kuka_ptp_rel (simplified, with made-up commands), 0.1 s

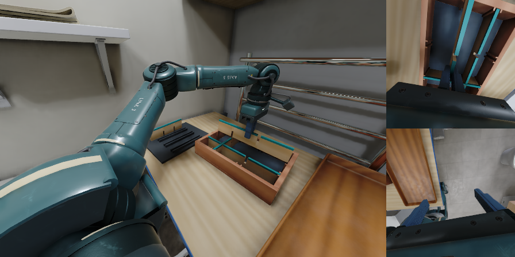R joints -7 136 37 87 -42 111 -155, 349 -331 324, 0 0 -100, 0 -100 0, 110. L joints 119 38 -111 80 -68 92 -51, 523 234 108, -1 1 -100, -100 0 1, 6. Torso joints 267. Base. Head 48 29. Camera 90 67 362, 59 65 -48, 74 -67 0

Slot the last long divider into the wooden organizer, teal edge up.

L: PTP_REL {A1 -0.31, A2 0.12, A3 -0.09, A4 0.36, A5 -0.22, A6 -0.42, A7 0.19}
L: GRIP(0.0)
